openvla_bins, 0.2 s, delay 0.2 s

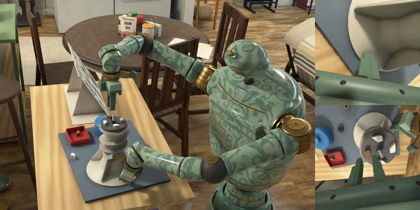R -180 2 1596, -6 86 51, 40 49 -78, 21. L -129 294 1634, -28 57 77, 32 -70 63, 0. Base. Camera 1126, 5 -86 -51

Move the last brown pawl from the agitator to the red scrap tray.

127 140 135 128 128 128 48 128 128 128 128 128 128 0 128 128 128
